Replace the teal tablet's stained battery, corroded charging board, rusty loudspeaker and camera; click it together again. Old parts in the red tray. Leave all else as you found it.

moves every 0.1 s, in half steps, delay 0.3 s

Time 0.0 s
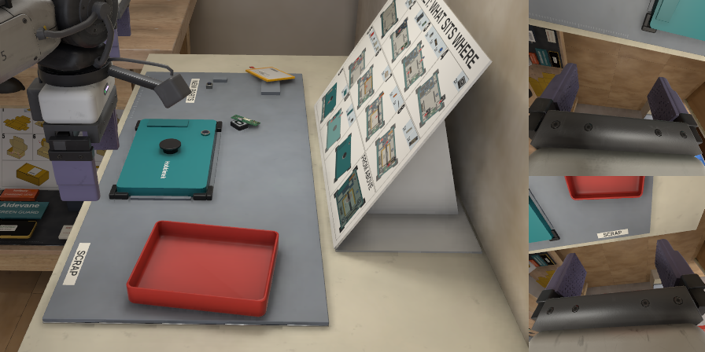C532 R455590395500600500501500400094e411554327 L438595503500600500501500400094e386560565

hold
B500505494
B500518479
B501534462
B500544450
B498545450
B497537459
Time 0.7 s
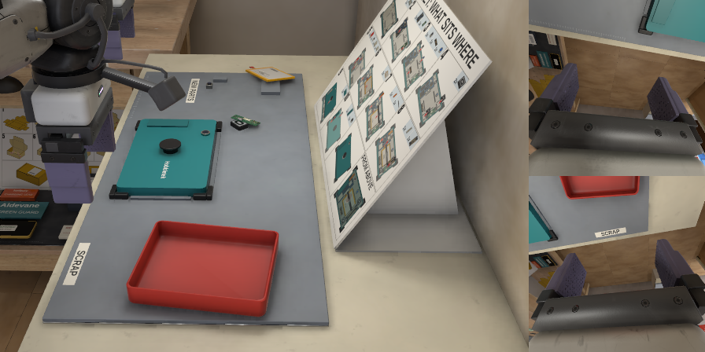C532 R452590393500600500495500400094e405554329 L442595502500600500495500400094e394560568

B498520477
hold
hold
hold
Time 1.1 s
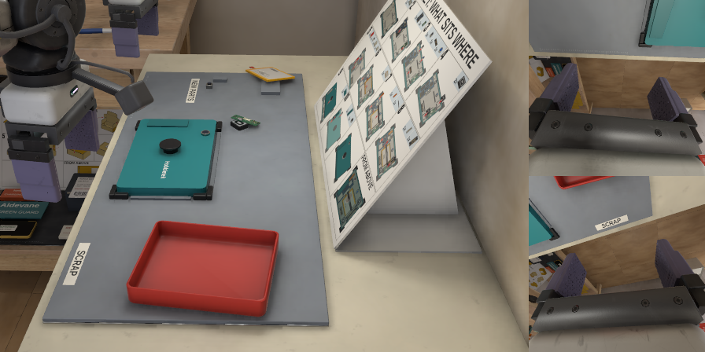C532 R446590395500600500484500401094e391554335 L449595504500600500484500401094e409560573

hold
hold
hold
hold
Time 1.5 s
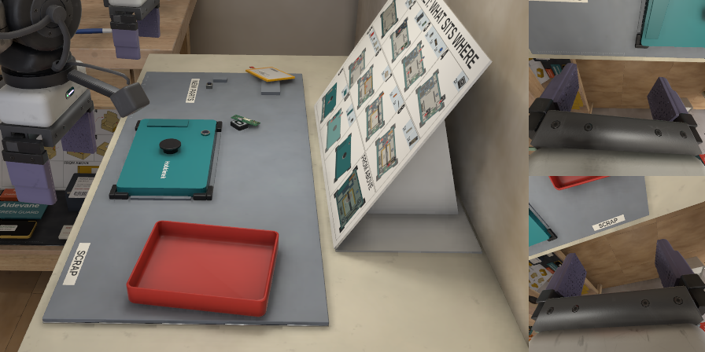C532 R446590394500600500484500401094e391554334 L449595503500600500484500401094e409560573

hold
hold
R504506507500488500500 L505508487500498498460
R508514516500474500500 L512516470501496496460
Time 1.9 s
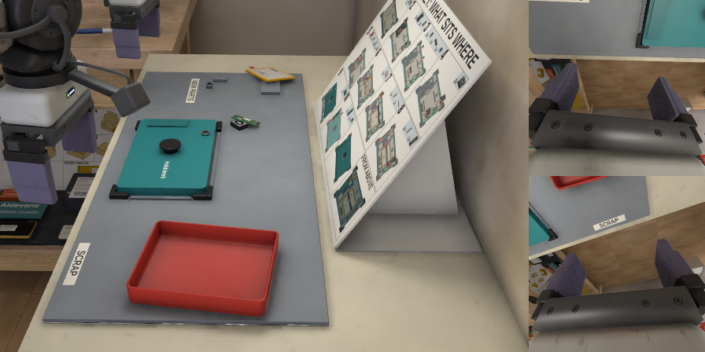C532 R446590394500600500484500401094e391554335 L449595503500600500484500401094e409560573

R512522526500462500500 L520526451500494494460
R516526533500450500500 L528532439500494494460
R519532540500440500500 L531538427500492492465
R520536542500434500500 L533540419499490489500
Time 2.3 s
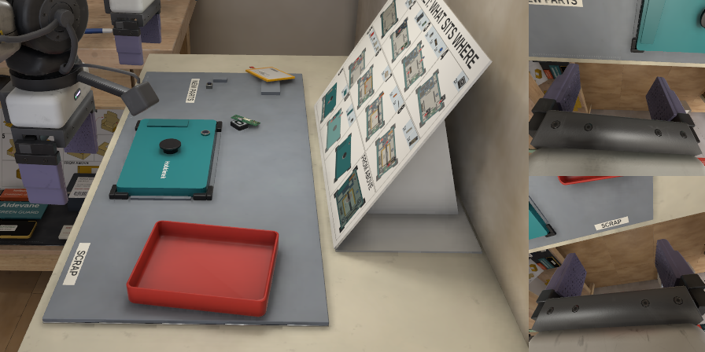C532 R448593397500600500500500400094e393556337 L451598497502600500486500401080e412561569

R520536542500434500500e524514535 L533542418499490489500
R522536545500434500500 L533544419499492489500
R522536545500434498500 L531540425499492489500
R522538545500432500500 L529536433498492491500e525514440
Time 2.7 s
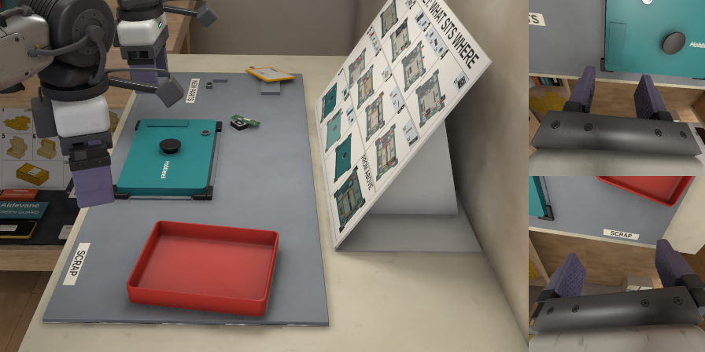C532 R452600406499600500546500411094e399560344 L458607480509600500493501400045e421565555

R520536544500432500500 L524528446498494493500e521508450
R522536545500432498500e521516540 L518520461500496494500
R520538544500434500500 L509510482
R522532545500438500500
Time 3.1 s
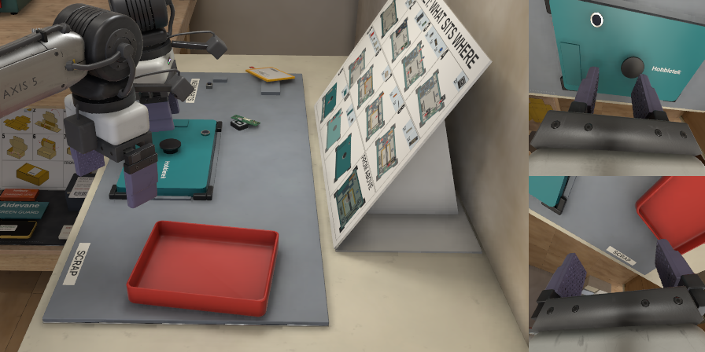C532 R458609416500600500586500449094e404564353 L465616465515599500499500400045e427568542

R523538547500448500500
R521532547500458498500
R519528540500472500500
R515520531500486500500
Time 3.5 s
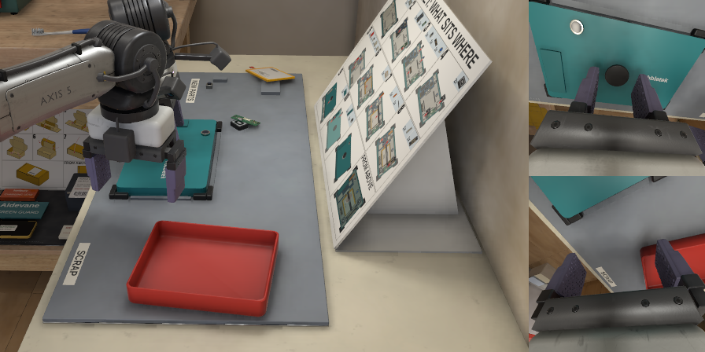C532 R462616425500600500599500485094e408568363 L465616464516599500499501400045e428568540

R510510519
R502504507500498498500
hold
hold
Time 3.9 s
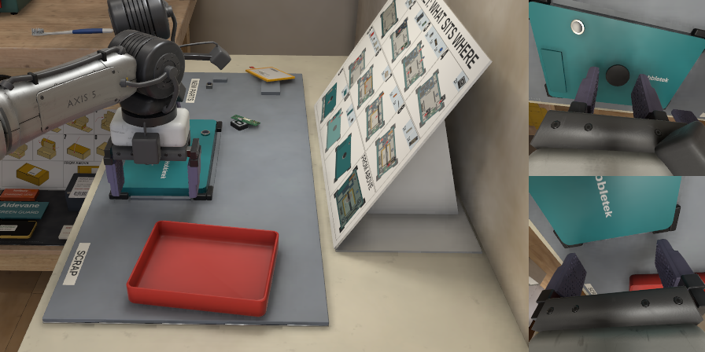C532 R465620432500600500600500499094e411570371 L465616464516599500499500400045e428568540

hold
L500500500
hold
hold
R500502498 L500510500
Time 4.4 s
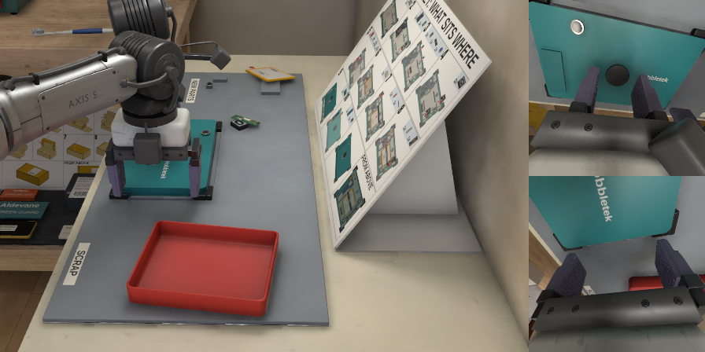C532 R465620432500600500600500500094e410570371 L465616464516599500499500400045e428568540

R500506498 L500518498
R500510498 L499524498
R500510498 L498524500
R500508498 L500520500
R500508498 L500512500
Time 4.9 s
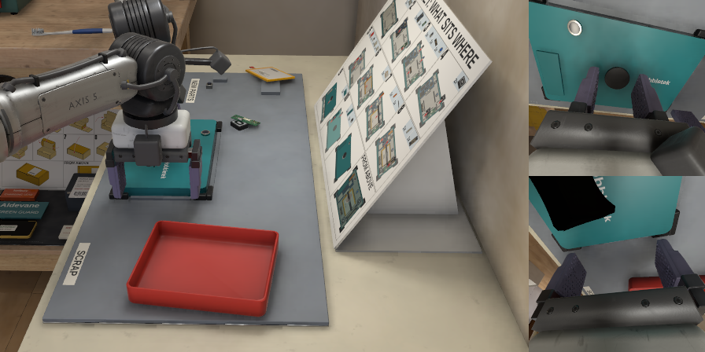C532 R465621431500600500600500500094e410571371 L465619463516599500499500400045e428569539

R500504500500502500500
L500502500
hold
R500500500
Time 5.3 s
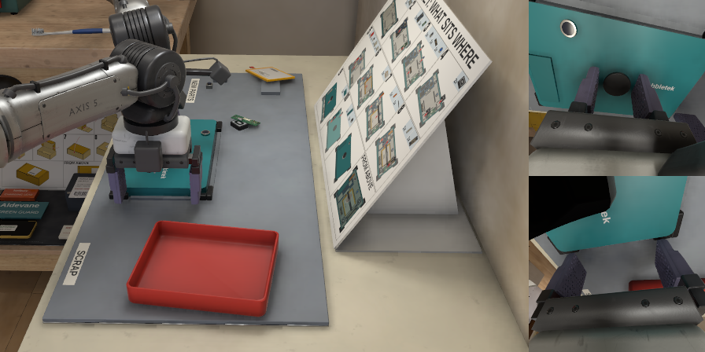C532 R465623431500600500600500499094e410572371 L465622463516599500499500400045e428571539

L500500500498500501460
R500502502 L500500500498500501460
R501504504 L500500500500500500460
R501506504
R500508502 L500500500500500500460
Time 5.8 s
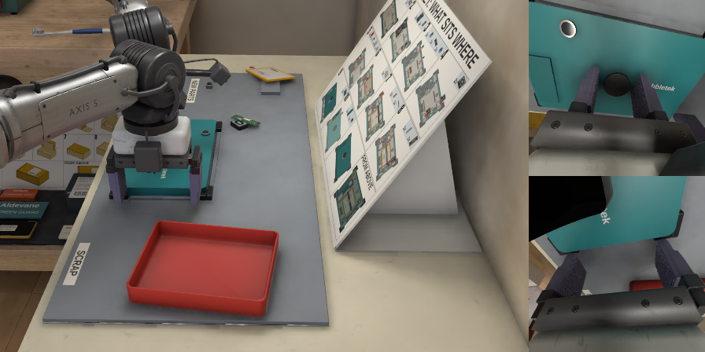C532 R465623431500600500600500499094e410572371 L465622463516599499499499400045e428571540

R500510500
R500512500
R500516500
R500520500
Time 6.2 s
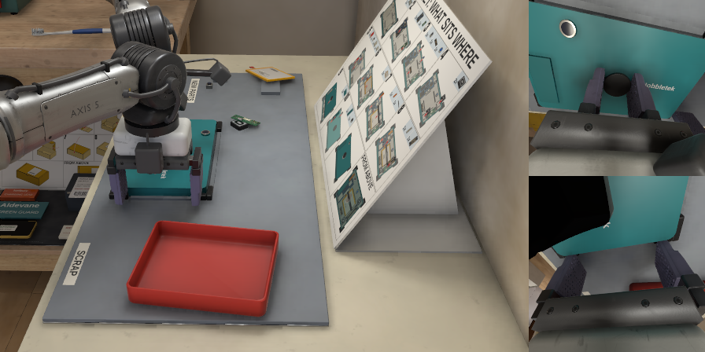C532 R465624432500600500600500499094e410573371 L465622463516599500499500400032e428571539

hold
hold
L499500504
L499500506
L498500510
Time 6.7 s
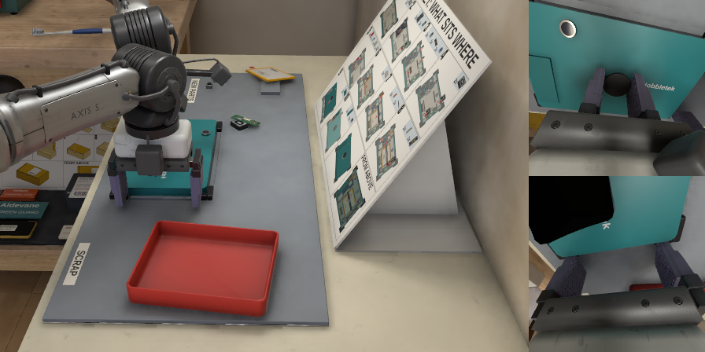C532 R465624432500600500600500499094e410573371 L465622463516599500499500400032e428571539

L499500512
L499500512500500500500
R499520498498500501500
hold
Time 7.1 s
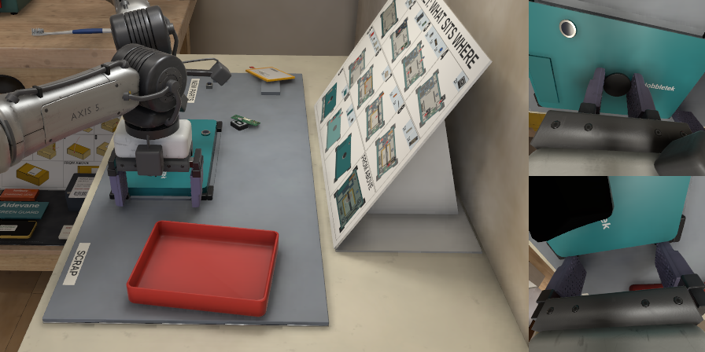C532 R465624432500600501600500499094e410573371 L465622463516599499499500400032e428571540

L499498512
hold
L499494512
L499492512
L499488512
L499484512
L499490512
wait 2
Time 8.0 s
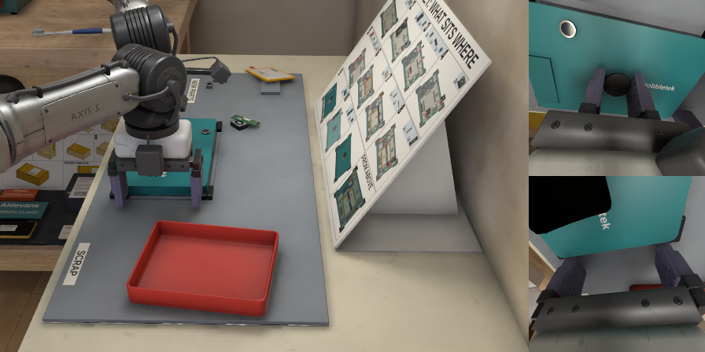C532 R465624432500600501600500499094e410573371 L465621464516599499499499400032e428571541

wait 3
R498518500
R498516500
R498508500
R498498500
R498486500e502484500
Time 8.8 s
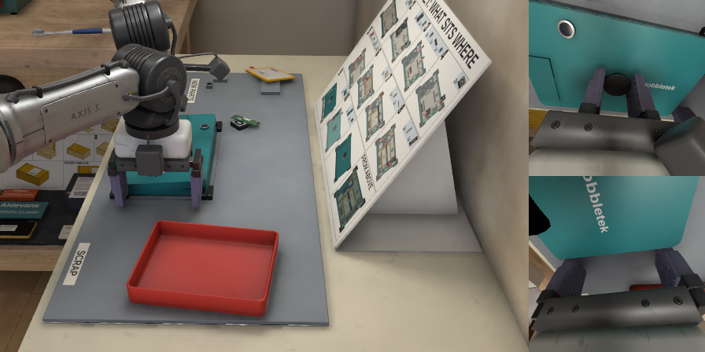C532 R465624432500600501600500499094e410573371 L465620464516599499499499400032e428571541

R500472500502500500500
R502468500510500500500
R502472499521500499500
R500478498533500500500
R500482494545500501500
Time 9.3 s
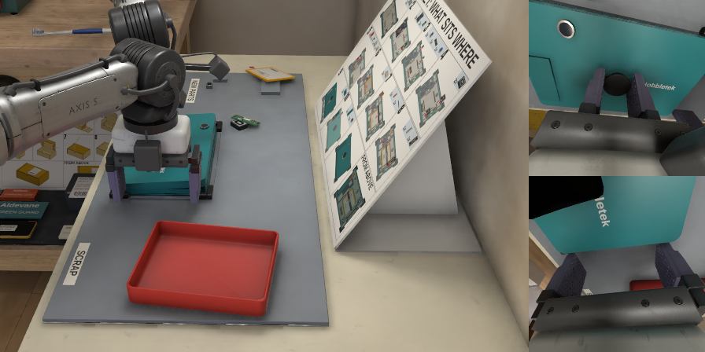C532 R465621431500600501600500499094e410570370 L465620464516599498499498400032e428571541

R500490490549500500500
R501496488546500499500
R500502490533500500500
R500504492521500499500
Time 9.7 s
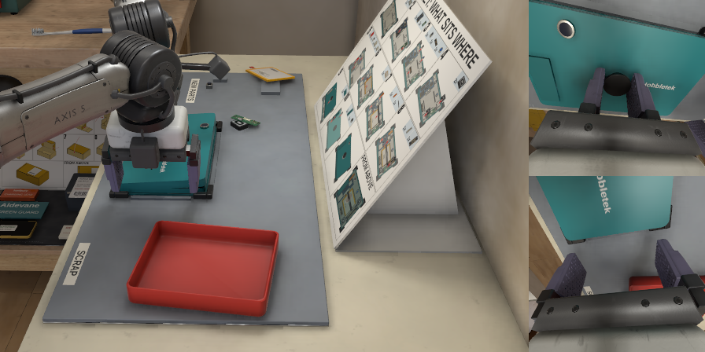C532 R465616429500596528600501499094e406576359 L465620464516599498499498400032e428571541

R501504496511500499500
hold
hold
hold
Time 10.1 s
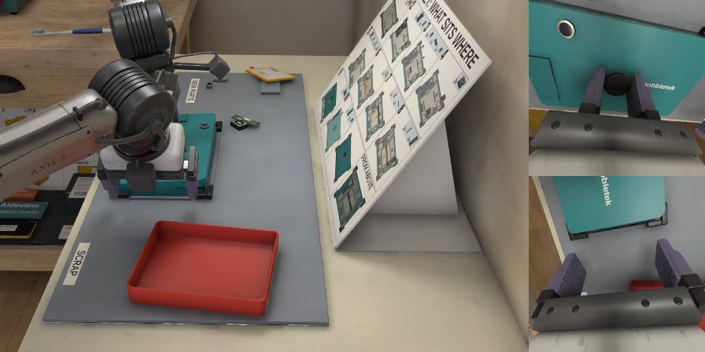C532 R465616426501588548600500499094e402582353 L465620464516599498499499400032e428571541

hold
hold
R501500504
R500500508
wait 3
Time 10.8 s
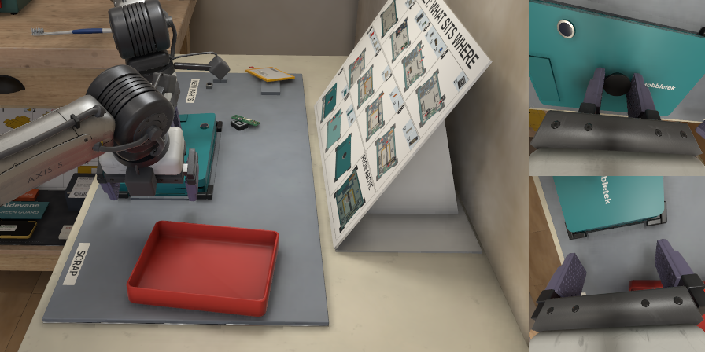C532 R465616427501588548600500499094e402582353 L465620464516599498499499400032e428571541

R498498491495506505460e498488493 L503496511
R492494473490514508460e494480482 L503492511
R484490449481524512460e487472468 L503486511
R476492430474534514500e482468458 L503484511
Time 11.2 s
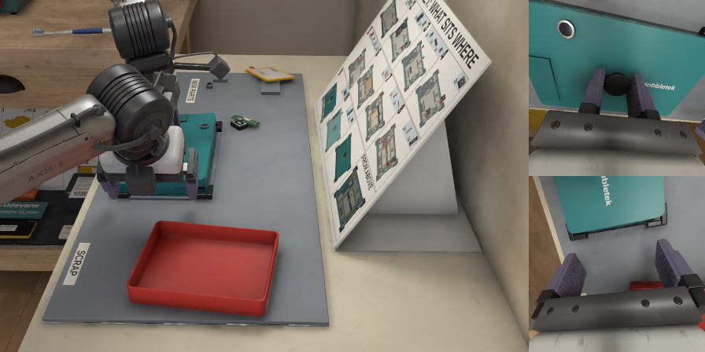C532 R464616425500589545600502496094e402581353 L465620464516599498499498400032e428571541

R470494412467544516460e475460451 L511484507
R467494401461550515460 L520484503
R467494401462548511460 L541488494
R471494410465544508460 L561490486
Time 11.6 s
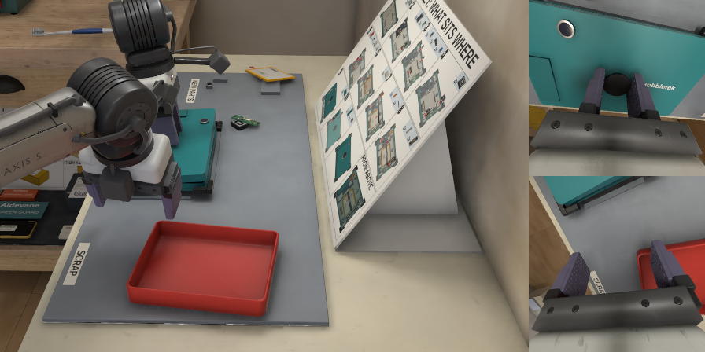C532 R460615411501596530596508473073e398574344 L465617464515599498499499400032e428569541

R481494429472536505460 L580494477
R484496449481526501500 L587498466
R491500471489514501500 L590502463
R497500489 L590504463
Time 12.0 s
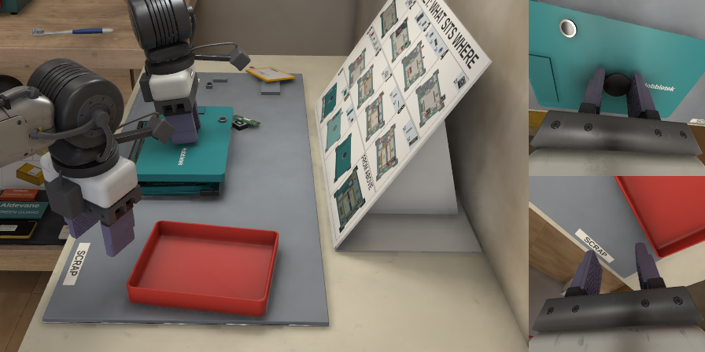C532 R454613393500600505581503442037e393568336 L477615461515599500499500400032e430568533

L580510468
L566514475
L544522482
L526524488500500498500
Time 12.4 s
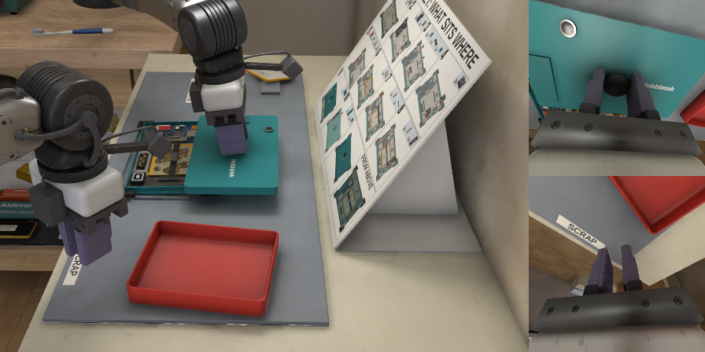C532 R452613389500600500577500437015e392567334 L495616453515599500499500400032e433570514

L514522493
L507518498
L502516500
L500516502
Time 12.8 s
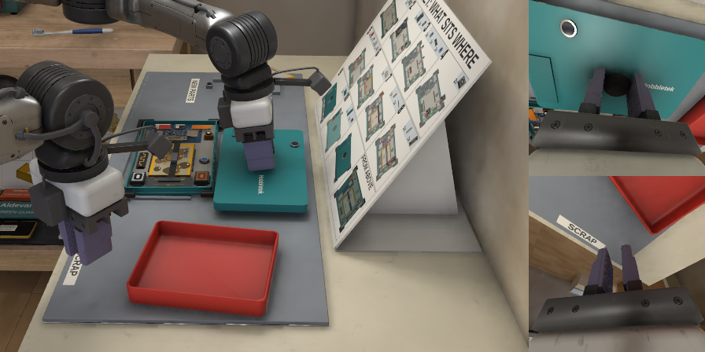C532 R452613389500600500578500437015e392567334 L502620450515599499499499400032e432572504

hold
L500514502
hold
hold
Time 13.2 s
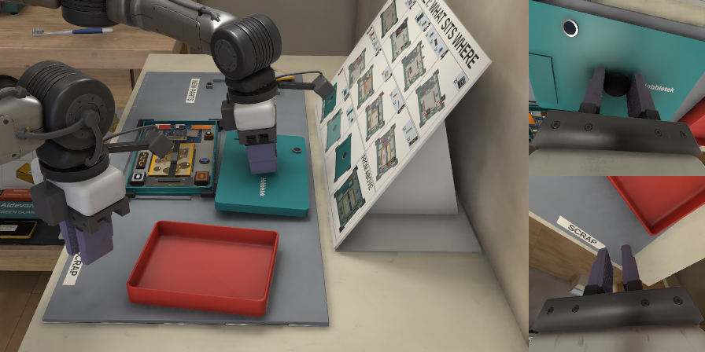C532 R453613389500600500578500437015e392567334 L502621450514599498499498400032e432572503

hold
hold
R497500497
R495500497
R497500497
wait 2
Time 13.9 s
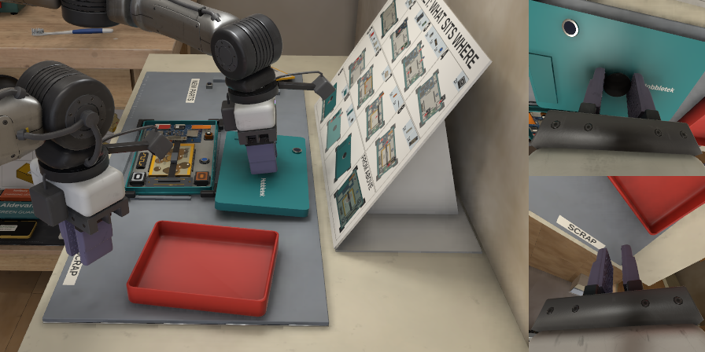C532 R452613389500600500578500437015e391567334 L502621450514599498499498400032e432572503

R498500518500494500497 L500508502503500497500
R497502538500486500500 L500502500e500490502
R497506561500476500500e527498533 L502498500
R499506576500470500500e532494543 L506494501
R500506591500466500500 L508496502
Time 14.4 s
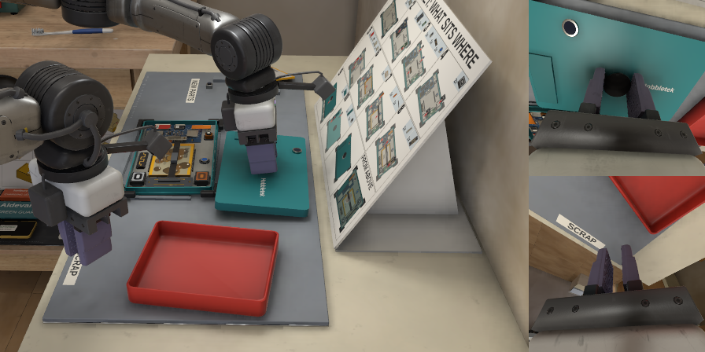C532 R452613391500600500580500439015e393568336 L502621450514599498499498400032e432572503

R500506599500462500500 L508502500
R499508601500462500500 L504508501500500498500
R499508601500462500500 L500510500
R499508601500462498500 L500510500
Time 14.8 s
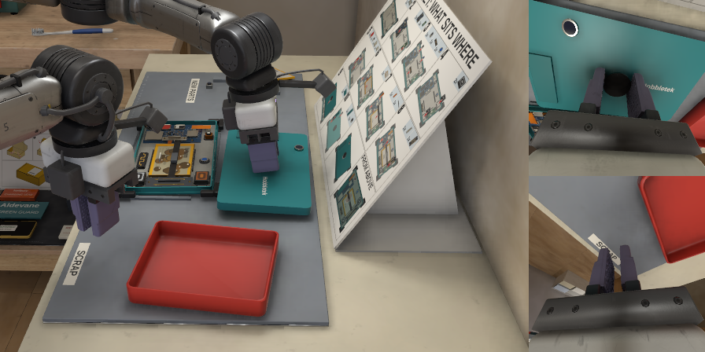C532 R452615411500600500593500462012e401568347 L503621450515599499499500400032e432571502

R499508601500464498500e529500573 L500508500
R499510593500470500500 L500504500
R498510582500476500500
R498512565502484500500
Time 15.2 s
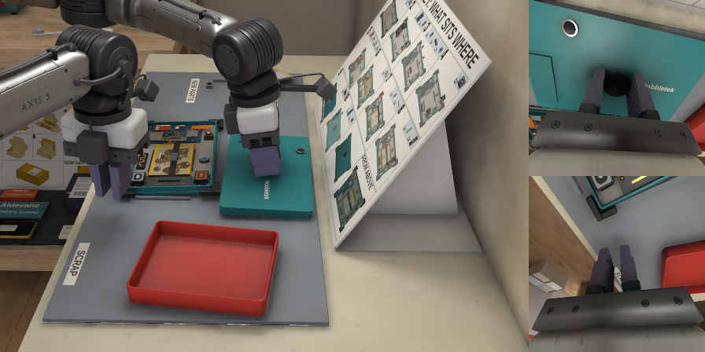C532 R452616430500600500599500486012e408569363 L503623450516599500499500400032e432572501

R500510548500492500500
R500506523500496500500
hold
R500500498
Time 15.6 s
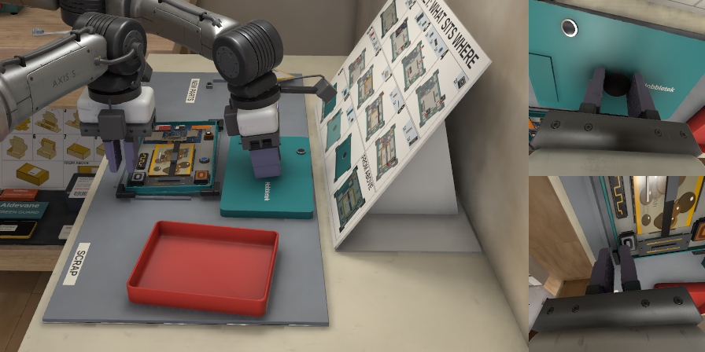C532 R452619446500600500600500502012e412570376 L503623451516599500499500400032e432572502

hold
hold
hold
hold
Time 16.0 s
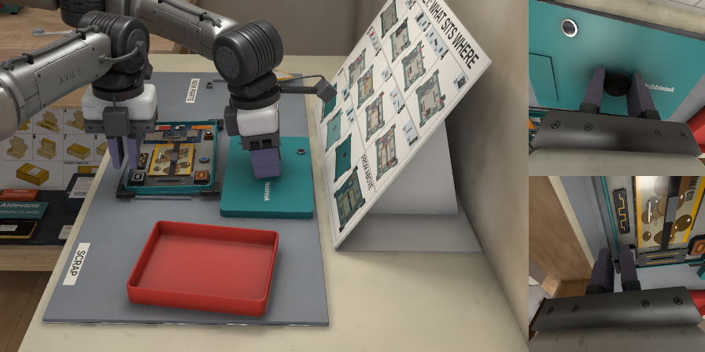C532 R452619448500600500600500503012e412570376 L503623450516599500499500400032e432572502

hold
hold
R502500500
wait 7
R500504508
R500506516
R498510526
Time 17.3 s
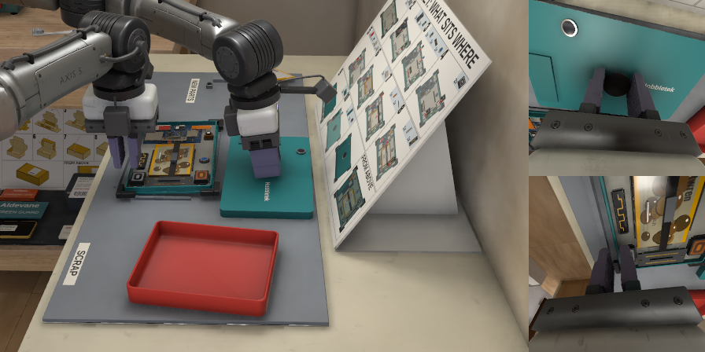C532 R452619448500600500600500503012e412570377 L503623450516599500499500400032e432572502

R497512530
R498516524
R501518513
R501514504
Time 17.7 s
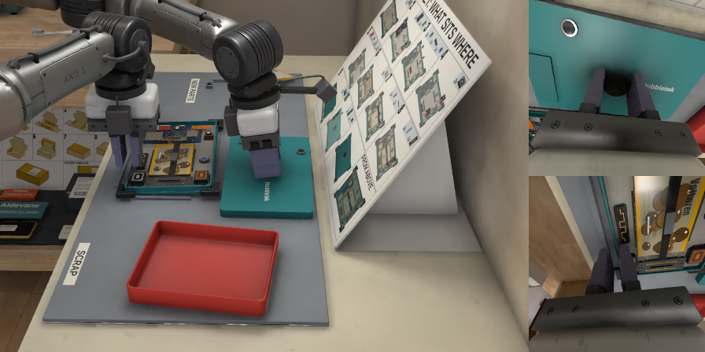C532 R452621453500600500600500503012e412572381 L503623450516599500499500400032e432572501

R500510500
hold
hold
hold
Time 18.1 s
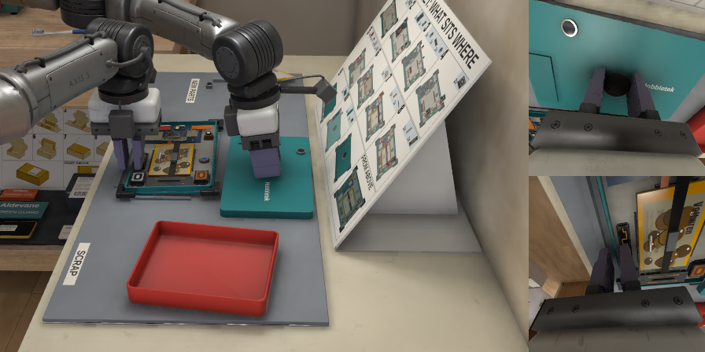C532 R452624454500600500600500503012e413574383 L503623450516599500499500400032e432572502

R500496500500500498503 L500500500500500500510
R500490500 L500500500500500500507
R500486500500500500500
R500482498
R500478494500502500500e501480496
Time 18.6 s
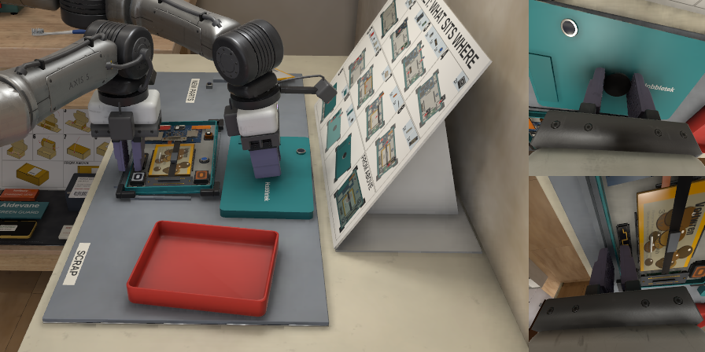C532 R452624454500600500600500503012e413573382 L503623450516599500499500400032e432572501

R500478484500504500500
R500482465500510500500
R501486445500518500500
R501486424500524500500 L498496500
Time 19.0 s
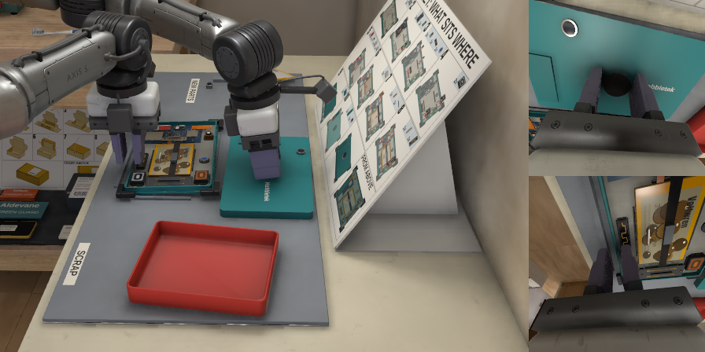C532 R452619453500600500600500502015e412570381 L503622451516599500499500400039e432571501

R501490407500528500500 L500490498
R501494399500532502500 L500484498
R501494397500532502500e469494418 L498482500
R501494397500532500500e468488422 L494480507
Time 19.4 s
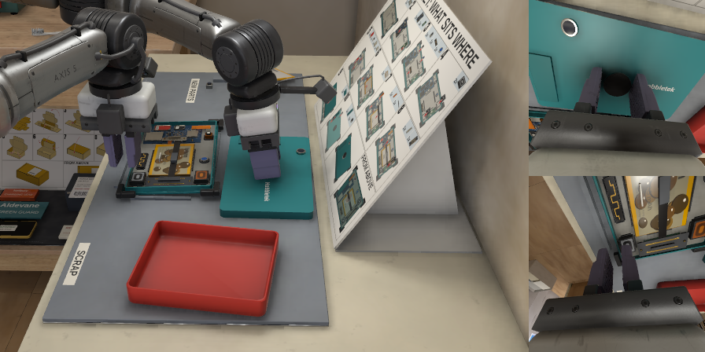C532 R452616440501600500599499488015e409569367 L503622451516599500499500400039e432571502

R501494397500532500500 L488480514
R501496397500532500500 L472484528499500498500
R501492399500532500500 L459484541500500494500
R501496407500530502500 L444494558500498492500
